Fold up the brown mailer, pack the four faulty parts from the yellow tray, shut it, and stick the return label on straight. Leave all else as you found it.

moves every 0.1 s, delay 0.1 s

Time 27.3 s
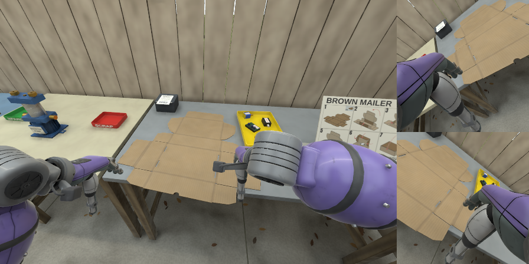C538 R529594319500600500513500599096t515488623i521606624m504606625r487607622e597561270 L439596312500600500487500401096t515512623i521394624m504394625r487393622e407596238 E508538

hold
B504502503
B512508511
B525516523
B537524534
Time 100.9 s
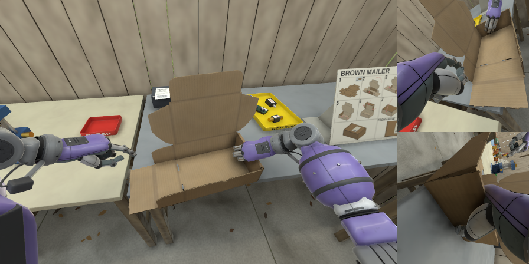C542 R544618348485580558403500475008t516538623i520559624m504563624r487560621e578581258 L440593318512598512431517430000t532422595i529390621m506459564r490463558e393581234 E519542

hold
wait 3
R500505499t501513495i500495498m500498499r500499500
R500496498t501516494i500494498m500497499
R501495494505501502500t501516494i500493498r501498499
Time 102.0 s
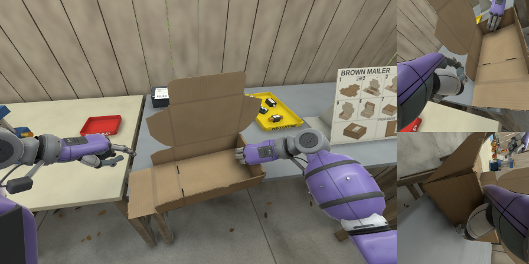C542 R544616343489578562402500482005t516540623i521559624m504561624r488561621e581586249 L440593318512598512431517430000t532422595i529390621m506459564r490463558e393581234 E519542

R503500487500506501500
R501500492500503500500
R500500497
hold
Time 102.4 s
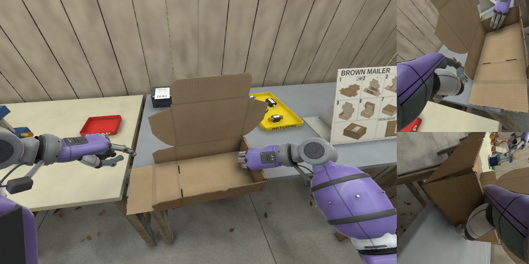C542 R545616339492578562401500487005t516540623i521559624m504561624r488561621e583588244 L440593318512598512431517430000t532422595i529390621m506459564r490463558e393581234 E519542

hold
hold
R500500500
hold
R500500499
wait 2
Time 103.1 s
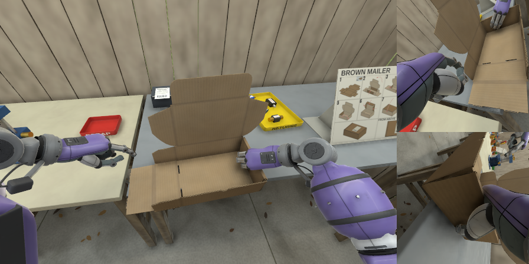C542 R545616339492578562401500487005t516540623i521559624m504561624r488561621e583588244 L440593318512599512431517430000t532422595i529390621m506459564r490463558e393581234 E519542

hold
R500501500t501508498i500496499m500499500r500498499
R500502500t500499500i500499500m500499500r500499500
Ri500501500m500501500r500501500
Rt500499500i500502500m500502500r500502500
Rt500499500i500503500m500503500r500503500
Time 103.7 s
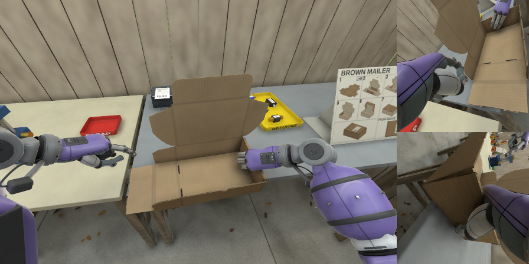C542 R545617339492578562401500487008t516537624i521560625m504562624r488562622e583588244 L440593318512599512431517430000t532422595i529390621m506459564r490463558e393581234 E519542

Rt500498500i500503500m500503500r500503500
Rt499487500i500509500m500509501r500508500
R500499500t499482500i500514500m500515501r500511500
R500492500t499478501i500518501m500517501r500512500
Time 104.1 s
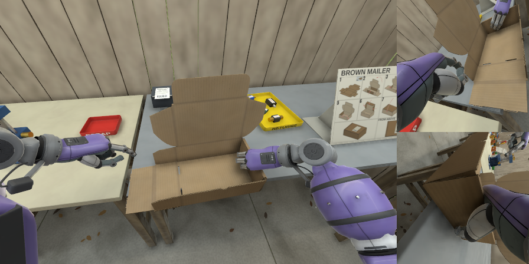C542 R545617339492578562401500487022t516530624i521567625m504569625r488568622e583588244 L440593318512599512431517430000t532422595i529390621m506459564r490463558e393581234 E519542

R500484499t500483501i500514501m500515501r500513500
R501473496i500508500m500508500r500511500
R502466492t500495500m500502500
R504459489
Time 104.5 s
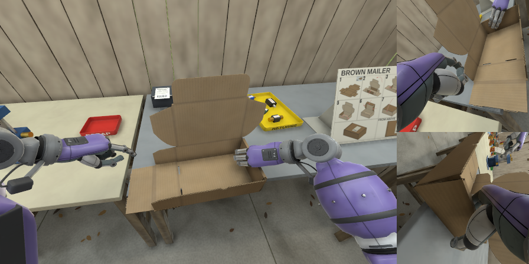C542 R545609338492578563401500487058t515511625i521583626m504585625r488583622e586586244 L440593318512599512431517430000t532422595i529390621m506459564r490463558e393581234 E519542

R504458488
R503473492
hold
hold
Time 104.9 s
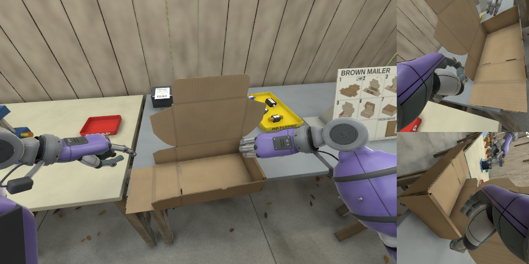C542 R547595334492578562401500487059t515510625i521584625m504584625r488585622e589583245 L440593318512598512431517430000t532422595i529390621m506459564r490463558e393581234 E519542

hold
hold
R489501499493504500500t500498500i500502500m500502500r500502500 L502518513500505500500
R478501498486506500500t500492500i500508500m500508500r500508500 L504537526500510500500
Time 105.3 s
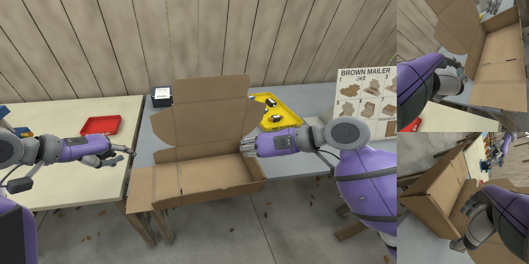C542 R545595334493580560401500489060t515509625i521584625m504585625r488585622e589583246 L440596320513598512429517431000t532422595i529390621m506459564r490463558e392581236 E519542

R469501496483507500500t500487500i500513500m500513500r500513500 L504545535500512500500
R466501492482507501500t500483499i500515500m500516500r500515500 L504539536500511500500
R466504490482507501500t500485498i500511500m500515500r500513500 L510525538501507500500
R468508492483507501500r500509500 L515513539e511503539
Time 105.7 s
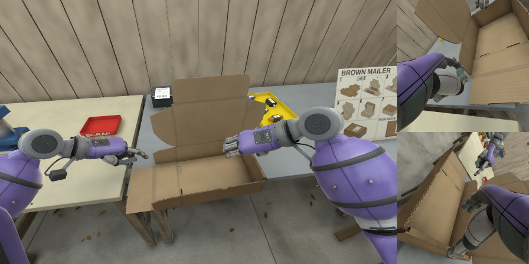C542 R532597330498592538400498500095t515491624i521602625m504602626r488602622e583581254 L443611334514599509420517443000t532422595i529390621m506459564r490463558e394581249 E519542

R474516495483507501500i500504499 L512505526
R479523496483507501500 L505501511
R485529495482507500500
R490531495483507500500
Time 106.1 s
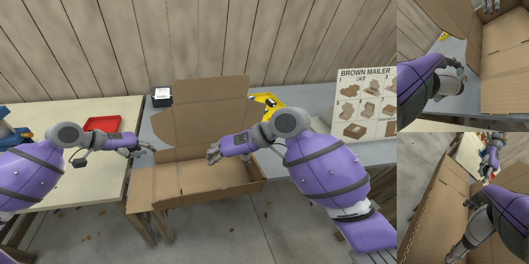C542 R523606327500599514401498510096t515488623i521605624m504607626r488607622e575582258 L446613341514598510420517443000t532422595i529390621m506459564r490463558e396582256 E519542

R496530497487505501500e497500503
R500527498492503501500
R502525499496502500500
R500522499
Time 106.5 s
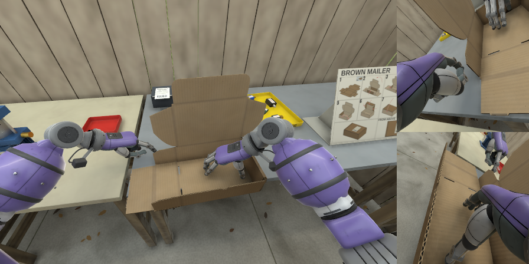C542 R522617326500600500401500516096t515488623i521605624m504607626r488607622e573583258 L446612341514598510420518443000t532422595i529390621m506459564r490463558e396582256 E519542

R499514500
R501507500500500500500
hold
hold
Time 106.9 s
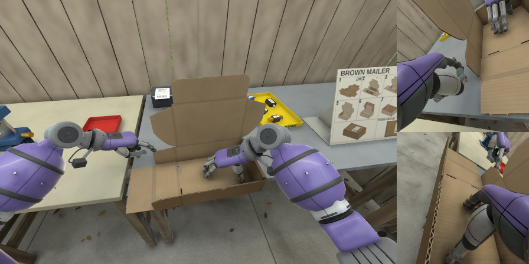C542 R522620326497600501401497516096t515487623i521605624m505606625r488607622e573584258 L446612341514598510420518443000t532422595i529390621m506459564r490463558e396582256 E519542

Rm499500501
Rm498500501
L500500500
Rt500501500
Rm498501501
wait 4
Rt500501500
Rt501502500m498501501
Rt501503500
hold
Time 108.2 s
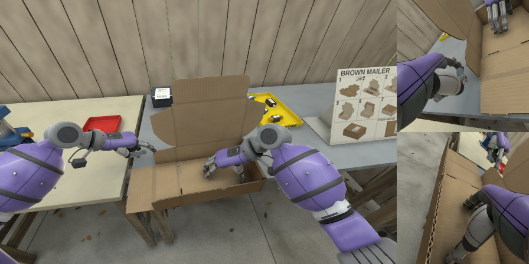C542 R522620326497600501401497516096t515489622i521605624m504607625r488607622e573584258 L446612341514598510420518443000t532422595i529390621m506459564r490463558e396582256 E519542

Rt501504501m497500501
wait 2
Rt500504501
hold
L502501497
L510503487501501498500
L518505478503502494500
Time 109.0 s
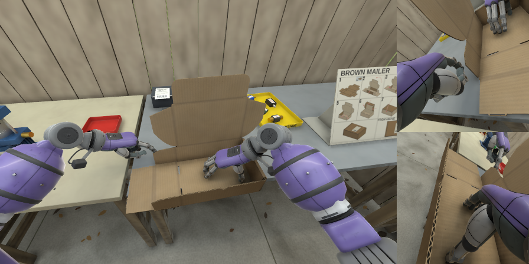C542 R522619326497600501401497516096t515490623i521605624m504607625r488607622e573583258 L447613339515598511420519443000t532422595i529390621m506459564r490463558e396583254 E519542

L520506472506503490500
L520506472507504488500
L525507476508505487500
L529507485508505487500
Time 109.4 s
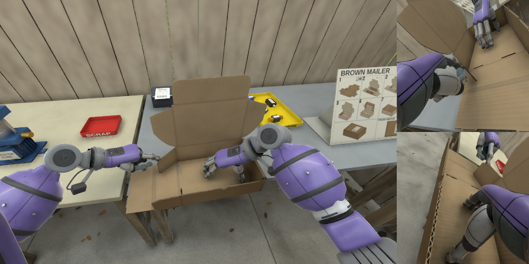C542 R522619326497600501401497516096t515490623i521605624m504606625r488607622e573583258 L457615328531593519421536450000t532422595i528391621m506459564r490463558e401589240 E519542

L534508493508504487500
L534508502507504488500i501499500
L534507510505503491500
Rt501503501 L532505517503502494500i501499500
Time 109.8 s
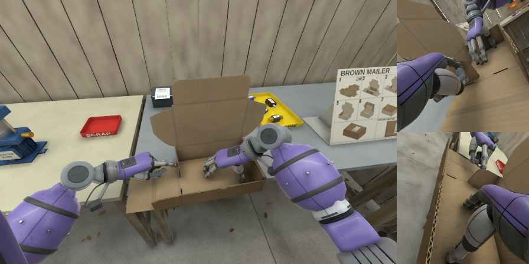C542 R522619326498600501401497516096t515490623i521605624m504606625r488607622e573583258 L471617328547584526427554459000t532422595i529391622m506459564r490463558e410597238 E519542

L527503524502501498500
L521502526
L511501516
L503501506500500500500
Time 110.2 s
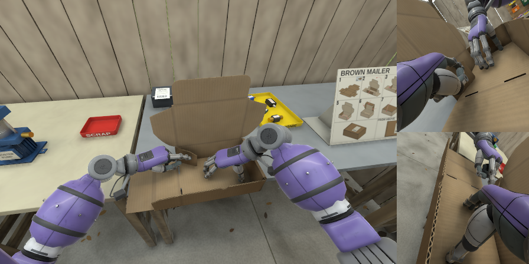C542 R522619326498600501401497516096t516490623i521605624m504606625r488607622e573583258 L480618336549583527427556460000t532422595i529390622m506459564r490463558e416599247 E519542

hold
Li500499500
L500500501
Rt501502501 Li499499499
hold
Rt501502500m498500500 Li499498499
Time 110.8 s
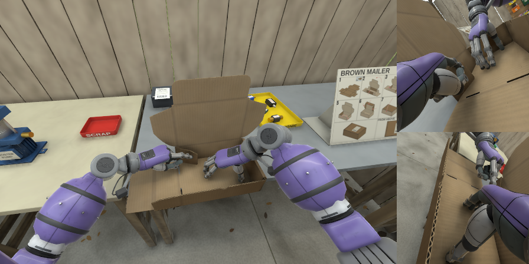C542 R522619326498600501401497516096t515491623i521605624m504606625r488607622e573583258 L480618336549583527427556461000t532422595i529390621m506459564r490463558e416599247 E519542

Li499499500
hold
Rt501503501 Li499500500
L498501499
L486500486i499500500
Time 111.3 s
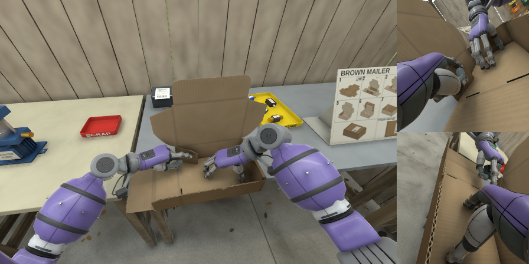C542 R522620326498600501401498516096t515490623i521605624m504607625r488607622e573583258 L480618336549583527427556461000t532422595i529389621m506459564r490463558e416599247 E519542

L470499472i499501500e486493468
L457499469499504501500e480488468
L451500475499507502500i500501500
Rt501502501m499499502 L454500472499510502500i501500500
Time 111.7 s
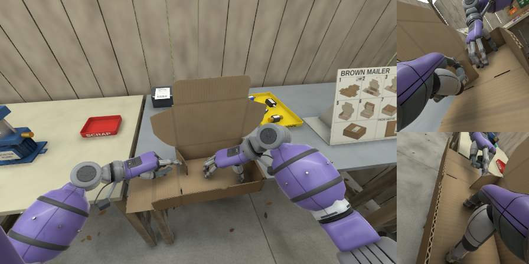C542 R522620326498600501401498516096t515490623i521605624m503607625r488607622e573583258 L467618326549583525425555463000t532422595i528390621m506459564r490463558e408595236 E519542

Rt501502500 L461500464499511502500
Rt500502500 L466499456498511502500
L470499454498510503500
L487500454499510502500
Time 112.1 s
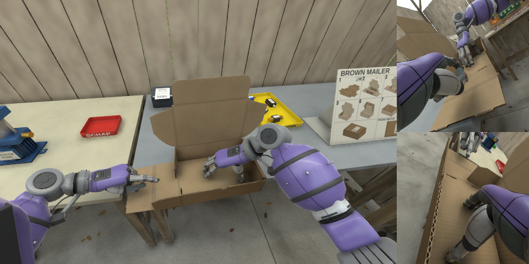C542 R522620326497600501401497516096t516491623i521605624m504607626r488607622e573584258 L451617310550585517419552473000t532422595i529390621m506459564r490463558e401588225 E519542

L506502454499510502500
L523503474
L530502499
Rm499499500 L522500522499501500500
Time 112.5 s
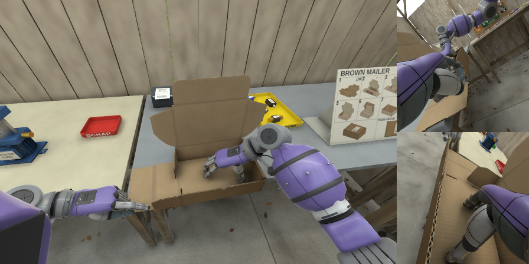C542 R522620326497600501401497516096t515491623i521605624m504607626r488607622e573584258 L455618296549587512416550481000t532422595i529390621m506459564r490463558e402587218 E519542

L510498534
L507498538
L514498536
L523498530
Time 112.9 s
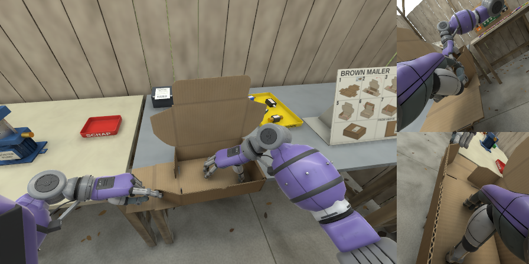C542 R522620326498600501401498516096t516490623i521605624m504606625r488607622e573583258 L461617309549587510415550482000t532422595i530391621m506459564r490463558e402590233 E519542

L530498523
L536499513i498499500
L538500503
L537501492
